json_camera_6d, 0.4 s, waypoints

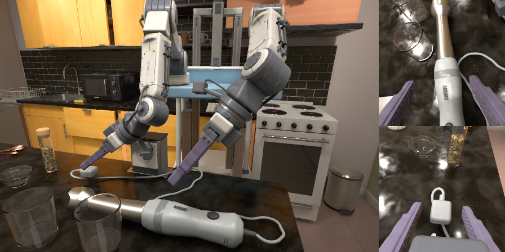R -278 98 605, -76 55 35, 22 -28 93, 60. L -14 92 419, -61 77 19, 25 -4 97, 80. Camera 344, 0 -96 -29
{"right": {"position": [-0.278, 0.098, 0.605], "rotation": [-0.608, -0.788, -0.095, 0.223, -0.285, 0.932], "gripper": 0.060}, "left": {"position": [-0.014, 0.092, 0.419], "rotation": [-0.749, -0.642, 0.165, 0.247, -0.040, 0.968], "gripper": 0.080}}

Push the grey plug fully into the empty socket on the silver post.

{"right": {"position": [-0.296, 0.130, 0.620], "rotation": [-0.607, -0.789, -0.090, 0.231, -0.284, 0.931], "gripper": 0.060}, "left": {"position": [-0.014, 0.091, 0.419], "rotation": [-0.749, -0.642, 0.165, 0.247, -0.040, 0.968], "gripper": 0.080}}
